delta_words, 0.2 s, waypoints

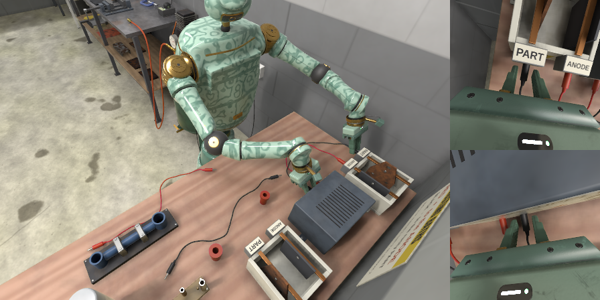R 342 795 488, 42 88 -21, -77 22 -60, 30. L 562 753 660, 23 91 -35, -79 -4 -61, 30. Base. Camera 842, 0 76 66, 100 0 0

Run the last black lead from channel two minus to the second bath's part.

R left 5 up 10 tipnear 1 tipright 1 L up 10 away 5 tipnear 1 B500500500
